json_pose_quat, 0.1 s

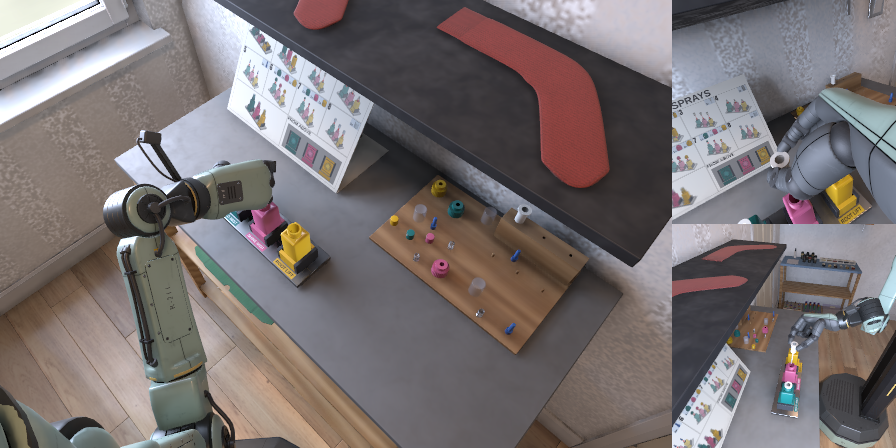R 413 460 236, 41 63 -66, 85 -52 3, 11, tips 20 34 149, 21 75 150, 8 54 77, -13 51 68. Base. Camera 237 -91 888, 30 46 -83, 83 -56 -1
{"arm": {"position": [0.413, 0.460, 0.236], "rotation": [0.189, -0.790, -0.453, -0.367], "gripper": 0.011, "thumb": [0.020, 0.034, 0.149], "index": [0.021, 0.075, 0.150], "middle": [0.008, 0.054, 0.077], "ring": [-0.013, 0.051, 0.068]}, "base": [0.000, 0.000, 0.000]}

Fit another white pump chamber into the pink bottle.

{"arm": {"position": [0.413, 0.460, 0.235], "rotation": [0.188, -0.790, -0.457, -0.362], "gripper": 0.000, "thumb": [0.020, 0.039, 0.147], "index": [0.022, 0.070, 0.149], "middle": [0.008, 0.053, 0.079], "ring": [-0.013, 0.050, 0.071]}}
